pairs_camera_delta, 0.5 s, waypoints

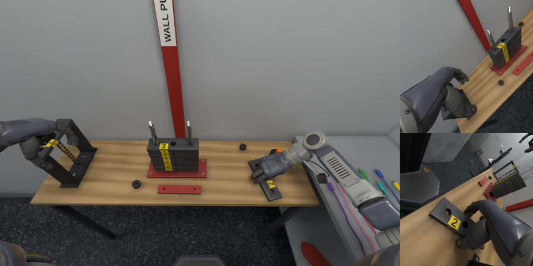R 266 183 698, -7 56 82, -97 17 -20, 68, tips 15 5 124, 24 88 126, 7 89 126, -10 40 66, -22 39 59. L -364 52 444, 1 67 74, -26 72 -65, 64, tips 15 -7 124, 24 -86 125, 6 -86 125, -10 -41 66, -22 -39 60. Base. Head 0 48. Camera 1416, 0 -67 -74

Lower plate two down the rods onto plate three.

R: position x=+0 y=-1 z=+0 rotation rx=+0.0 ry=+0.3 rz=+0.4 grip=-32 thumb thumb_x=+0 thumb_y=+13 thumb_z=+0 index index_x=+0 index_y=-14 index_z=+0 middle middle_x=+0 middle_y=-15 middle_z=+0 ring ring_x=+0 ring_y=+0 ring_z=-1 little little_x=+1 little_y=+0 little_z=+0 | L: position x=+0 y=+0 z=+0 grip=+1 thumb thumb_x=+1 thumb_y=+0 thumb_z=+0 index index_x=+0 index_y=+0 index_z=+0 middle middle_x=+0 middle_y=+0 middle_z=+0 ring ring_x=+0 ring_y=+0 ring_z=+0 little little_x=+0 little_y=-1 little_z=+0 | base forward=+1 left=-1 turn_left=+0.0 | head pan=+0.1 tilt=+0.0
